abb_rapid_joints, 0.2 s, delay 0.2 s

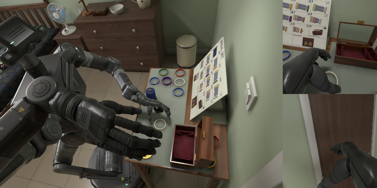R joints 16 123 26 131 64 -79 128, 397 -363 593, 83 1 -56, 30 -85 43, 96, tips 15 -12 123, 21 106 124, 4 106 125, -13 107 122, -28 104 102. L joints 34 29 -68 113 2 -55 101, 427 -43 69, 14 -65 -75, -99 -12 -8, 85, tips 15 3 124, 23 -96 125, 6 -97 125, -10 -41 66, -21 -39 59. Torso joints 336. Camera 430 -557 915, -8 64 -76, 98 -9 -18
T_ROB_R: MoveAbsJ [15.5,123.1,26.3,130.5,63.9,-79.3,127.9], vmax, fine, tool0;
T_ROB_R: g_MoveTo 96.0;
T_ROB_R: Set_thumb [14.9,-12.0,123.1];
T_ROB_R: Set_index [21.1,105.6,124.2];
T_ROB_R: Set_middle [3.9,106.3,125.3];
T_ROB_R: Set_ring [-12.6,106.7,121.6];
T_ROB_R: Set_little [-28.2,104.3,102.2];
T_ROB_L: MoveAbsJ [34.4,28.5,-68.2,112.9,2.2,-55.4,101.4], vmax, fine, tool0;
T_ROB_L: g_MoveTo 84.7;
T_ROB_L: Set_thumb [14.7,3.1,124.2];
T_ROB_L: Set_index [23.4,-96.4,125.4];
T_ROB_L: Set_middle [6.4,-96.7,124.9];
T_ROB_L: Set_ring [-9.8,-40.6,65.8];
T_ROB_L: Set_little [-21.1,-39.3,59.4];
Set_torso [336.1];

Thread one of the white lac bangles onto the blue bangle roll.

T_ROB_R: MoveAbsJ [15.6,123.0,26.2,130.5,63.8,-79.3,127.9], vmax, fine, tool0;
T_ROB_L: MoveAbsJ [32.4,28.1,-68.3,110.5,-0.3,-52.6,101.8], vmax, fine, tool0;
T_ROB_L: Set_thumb [14.6,3.1,124.2];
T_ROB_L: Set_index [23.4,-96.5,125.4];
T_ROB_L: Set_ring [-9.9,-40.6,65.9];
T_ROB_L: Set_little [-21.7,-39.4,59.7];
